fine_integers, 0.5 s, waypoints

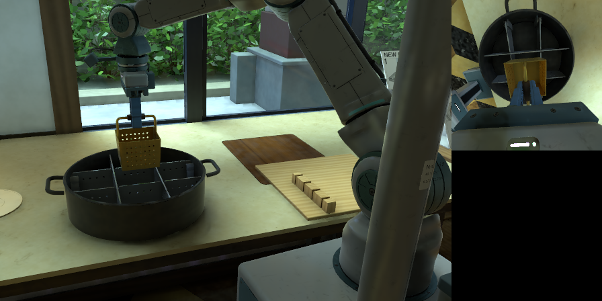R 573 291 220, 0 -1 -100, 100 -9 0, 13. Camera -374 491 535, 84 -38 -37, -40 -91 2
57325,29125,21970,23174,21174,-89,1292

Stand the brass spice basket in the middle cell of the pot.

57415,29681,16455,23184,21178,82,0
